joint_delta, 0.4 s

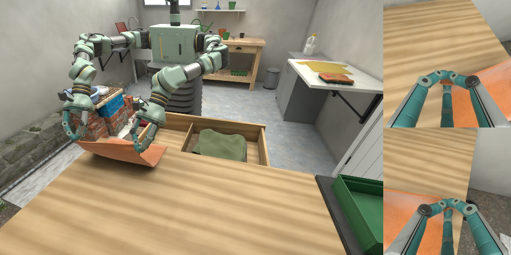R joints 94 19 -109 57 -113 43 -35, 800 -125 982, 68 19 -71, -12 -93 -36, 0, tips 0 -4 148, 5 4 148, -9 7 147. L joints 91 19 -100 56 -120 49 -39, 802 120 983, 68 -18 -71, 12 -93 35, 0, tips 0 6 147, 6 -2 147, -9 -5 148. Torso joints 363. Base. Camera 1180 382 1358, -80 -19 -57, -24 97 1

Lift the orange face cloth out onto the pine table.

R496496501491503498494552t500534473i462477458m538476462 L497497501492503497495552t500467475i461520460m542524459 B500500500
